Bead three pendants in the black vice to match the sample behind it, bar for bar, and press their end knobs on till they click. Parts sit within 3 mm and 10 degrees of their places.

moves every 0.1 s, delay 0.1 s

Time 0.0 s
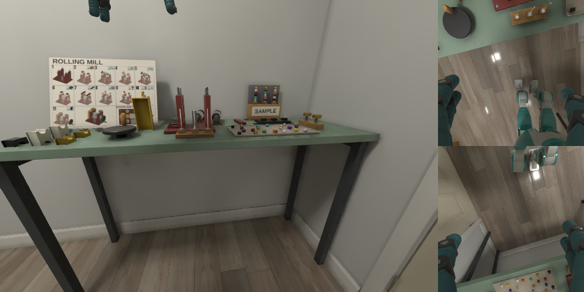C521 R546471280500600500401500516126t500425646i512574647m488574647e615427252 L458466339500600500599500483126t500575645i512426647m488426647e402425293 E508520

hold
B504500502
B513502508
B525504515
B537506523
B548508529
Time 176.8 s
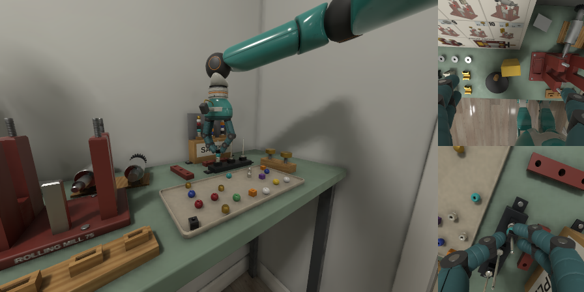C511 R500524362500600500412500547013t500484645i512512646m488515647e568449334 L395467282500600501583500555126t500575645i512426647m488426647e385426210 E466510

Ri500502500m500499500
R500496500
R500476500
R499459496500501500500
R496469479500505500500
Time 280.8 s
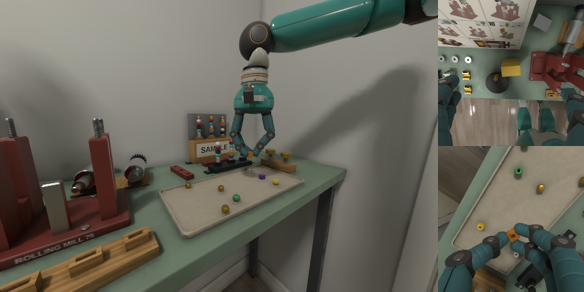C511 R520519339500600500407500537003t500489646i512512647m488506645e592447323 L395467282500600501583500555126t500575645i512426647m488426647e385426210 E466510

R502492523500518500500
R502492524501518500500t500505498i500493498m500498500
R502493524501518500500
R502494524500518500500
R502494524500519500500i500491497e493496503
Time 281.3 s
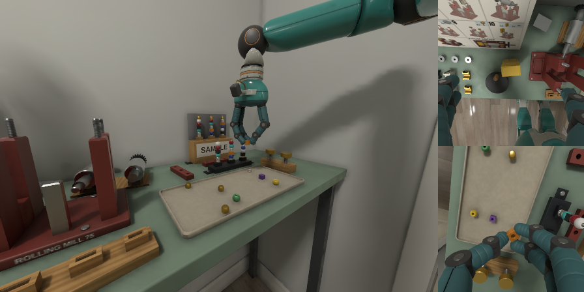C511 R521514352500600500425500566003t500489646i512512647m488506646e590446324 L395467282500600501583500555126t500575645i512426647m488426647e385426210 E466510

R502495524500518500500e492495503
R502496524501518500500
R503497525501518500500
R502497525500518500500
R502498525500518500500
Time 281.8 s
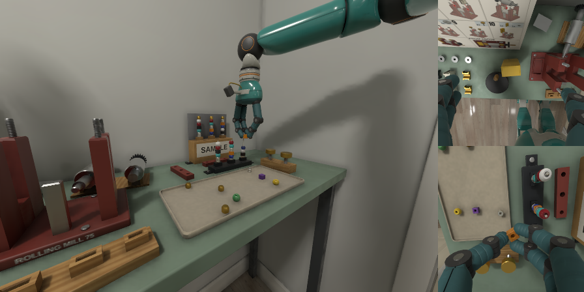C511 R523511367500600500455500589003t500489646i512512647m488505646e586445326 L395467282500600501583500555126t500575645i512426647m488426647e385426210 E466510

R502499525500518500500
R502499524500518500500
R502500521501515500500
R502501517501512500500
R501501509500507500500
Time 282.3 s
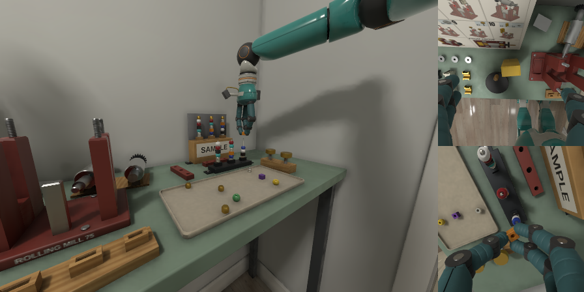C511 R524511379500600500484500599003t500489646i512512647m488505646e581446329 L395467282500600501584500555126t500575645i512426647m488426647e385426210 E466510

R500500503
hold
hold
R498503496501500499500
R497506493
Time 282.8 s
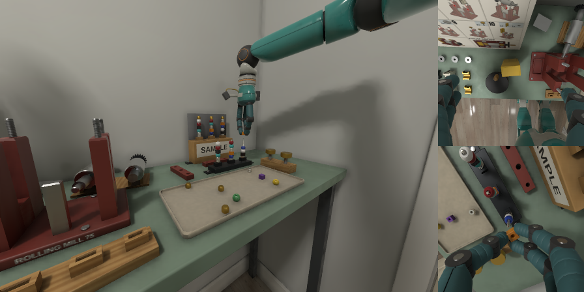C511 R523512378500600501486499599003t500489646i512512647m488505646e580446329 L395467282500600501583500555126t500575645i512426647m488426647e385426210 E466510

R498508495
R499509499
R500514500
R500518500
R500515500e498501501
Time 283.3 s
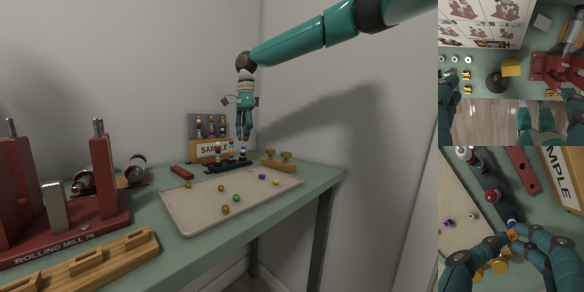C511 R523518378500600501486499599003t500489646i512512647m488505646e580448330 L395467282500600501583500555126t500575645i512426647m488426647e385426210 E466510

R500510500
hold
hold
hold
Rt500503499i500496498m500500499
Rt500499500i500499500m500499500
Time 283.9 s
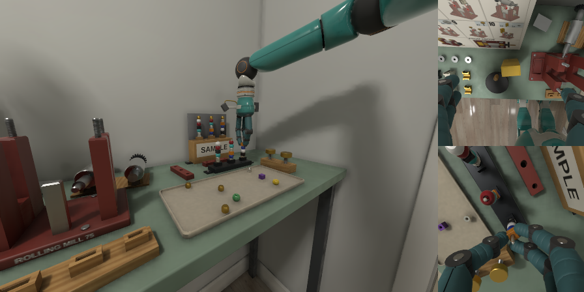C511 R523521378500600501486499599003t500489646i512512647m488505646e580448330 L395467282500600501583500555126t500575645i512426647m488426647e385426210 E466510

Rt500498500i500502500m500502500
Rt500497500i500503500m500503501
Rt500497500i500504500m500505501
Rt500497500m500504500
Rt500499500i500501500m500506500
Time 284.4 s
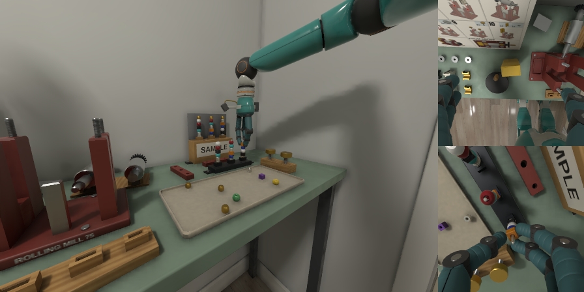C511 R523521378500600501486499599010t500485646i512515647m488509646e580448330 L395467282500600501583500555126t500575645i512426647m488426647e385426210 E466510

Ri500499499
hold
R500501500
Rm500501501
R500500500
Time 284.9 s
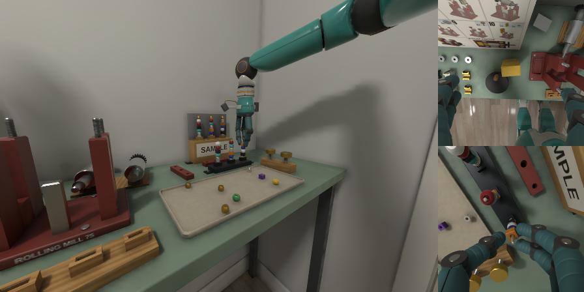C511 R523521378500600501486499599013t500484646i512515647m488514646e580448330 L395467282500600501583500555126t500575645i512426647m488426647e385426210 E466510

R500490500m500501500
R500473500
R500471496500504500500
R500485489500512500500
R501498485500517500500
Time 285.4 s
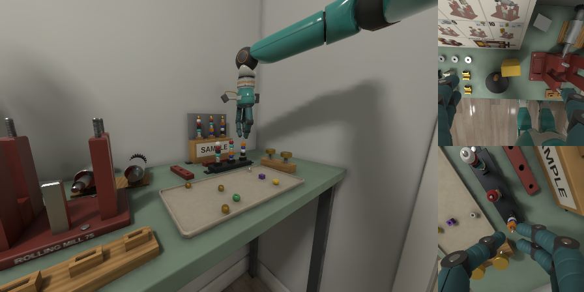C511 R523512376500600501490499600013t500484646i512515647m488514646e582445328 L395467282500600501583500555126t500575645i512426647m488426647e385426210 E466510

R501504484499518500500
R501506484499519500500
R501507484500519500500
R501508486500518500500e507499496
R501510486500518500500e505499497
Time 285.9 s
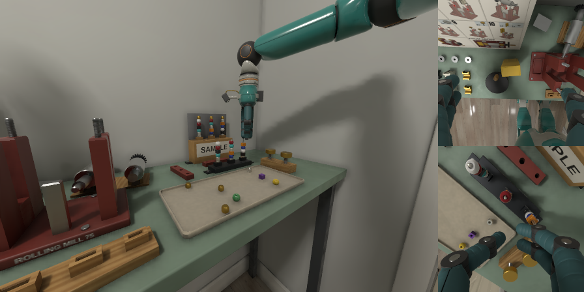C511 R524514368500600500525499597013t500484646i512515647m488515646e586446326 L394467282500600501583500555126t500575645i512426647m488426647e385426210 E466510

R500511487500519500500e505499497
R501512488500519500500
R501512489500518500500
R501513489500518500500
R501514490500519500500
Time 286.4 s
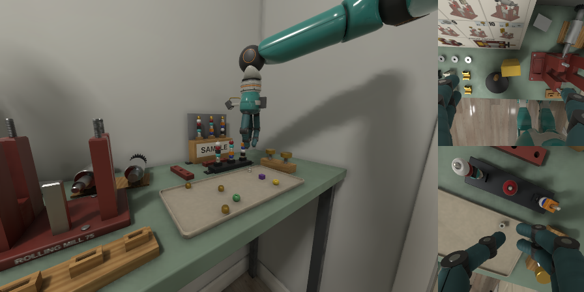C511 R524521360501600501560499580013t500484646i512515647m488515646e588446325 L395467282500600501584500555126t500575645i512426647m488426647e385426210 E466510

R500515492500519500500
R500516493500519500500
R500516494500518500500
R501515496500517500500
R500513498500514501500
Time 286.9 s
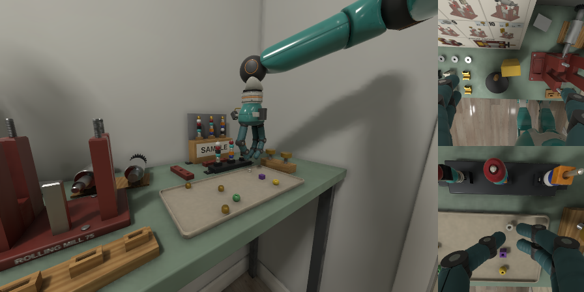C511 R524529357501600500582499558013t500484646i512515647m488515646e589448326 L395467282500600501583500555126t500575645i512426647m488426647e385426210 E466510

R500509499500509500500
R500504500500505500500
hold
hold
hold
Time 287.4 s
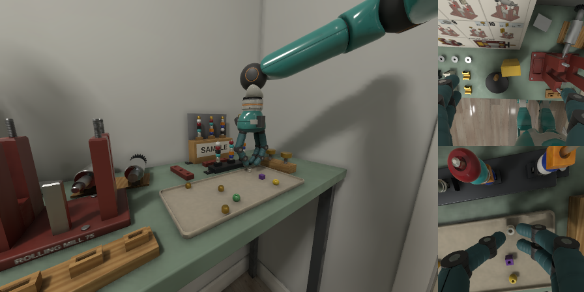C511 R524532357500600500588500547013t500484646i512515647m488515646e588449326 L395467282500600501584500555126t500575645i512426647m488426647e385426210 E466510

R499504498500499500500
R498508497
R499511498
R500510500
R500508500
R500506500
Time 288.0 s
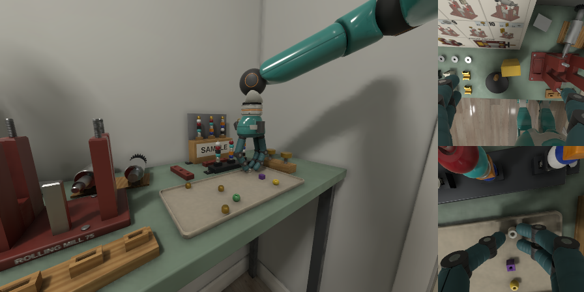C511 R524537356500600500588500548013t500484646i512515647m488515646e587450327 L395467282500600501583500555126t500575645i512426647m488426647e385426210 E466510

hold
Rt500499500
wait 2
Rt500504500i500495500m500496500
hold
Rm500496500
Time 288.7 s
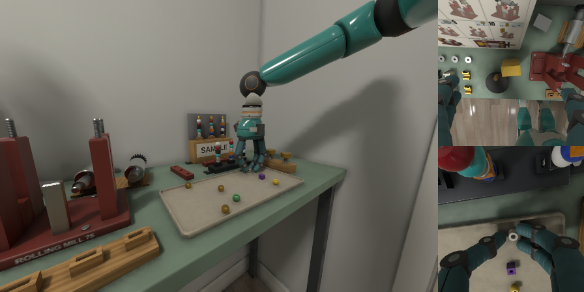C511 R523537356500600500588500548008t500487645i512512647m488512646e587450327 L394467282500600501583500555126t500575645i512426647m488426647e385426210 E466510

Rt500505500i500495500m500495500
Ri500495500
Rt500499500i500495500m500495500
Rt500502499i500498499m500499499
Rt500506497i500497498m500497498
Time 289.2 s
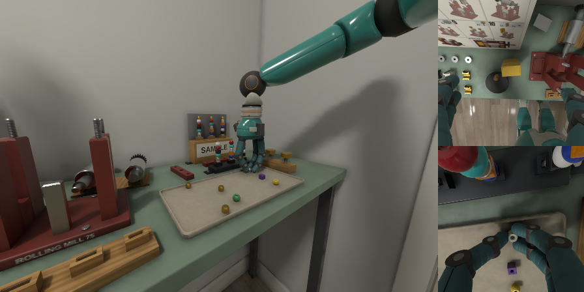C511 R524537356500600500588500548004t500487646i512508647m488508647e587450327 L395467282500600501584500555126t500575645i512426647m488426647e385426210 E466510

Rm500498498
Rt500507498
hold
hold
R501499500i500496498m500498500
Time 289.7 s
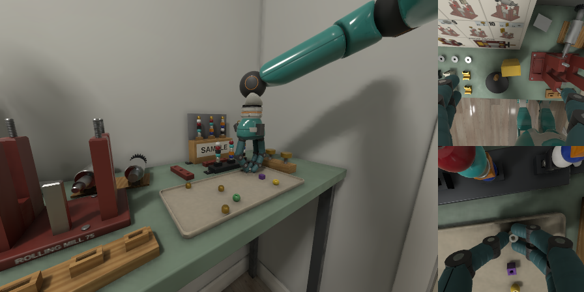C511 R523538356500600500588500548001t500490645i512509646m488508646e587450327 L395467282500600501583500555126t500575645i512426647m488426647e385426210 E466510

R501496501499499500500
R500492501500495500500
R500488501500490500500e500494498
R500485502500486500500
R500482503500483500500
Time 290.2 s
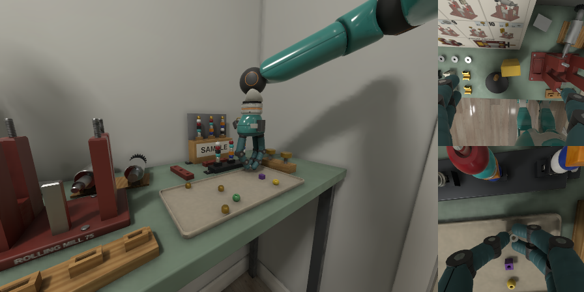C511 R524533356500600500582500557001t500490645i512509646m488508646e588448326 L394467282500600501583500555126t500575645i512426647m488426647e385426210 E466510

R500482504500482500500
R500482506500482500500
R499482507500482500500
R500483508500482500500
R500484510500482500500
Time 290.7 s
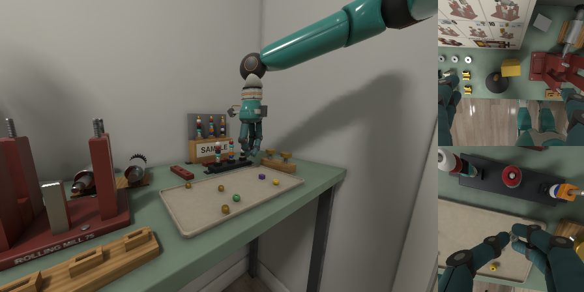C511 R524524359500600500559500581001t500490645i512509646m488508646e589447325 L395467282500600501583500555126t500575645i512426647m488426647e385426210 E466510

R500485511500482500500
R499486512500482500500
R500487513500482500500
R500488514500482500500
R500489515500482500500
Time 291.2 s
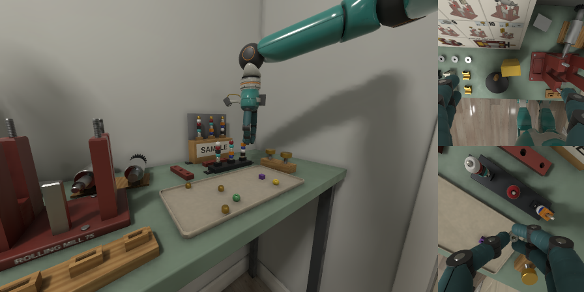C511 R524515366500600500524500597001t500490645i512509646m488508646e587446326 L395467282500600501583500555126t500575645i512426647m488426647e385426210 E466510

R500490516500482500500e491495503
R499492517500482500500
R499493518501482500500
R500496518501483500500
R500499517500485500500
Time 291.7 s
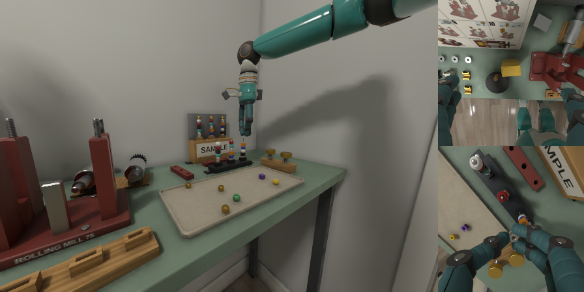C511 R523511375500600500494500600001t500490645i512509646m488508646e582445328 L395467282500600501583500555126t500575645i512426647m488426647e385426210 E466510

R500501513500487499500
R500501507
R500500502501498500500
R500500500
hold
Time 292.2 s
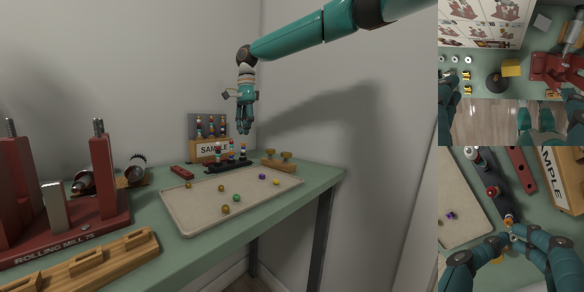C511 R523511379500600501479500598001t500490645i512509646m488508646e580445329 L395467282500600501584500555126t500575645i512426647m488426647e385426210 E466510

hold
R499504497499500500500
R497507493
R498508495
R499508498
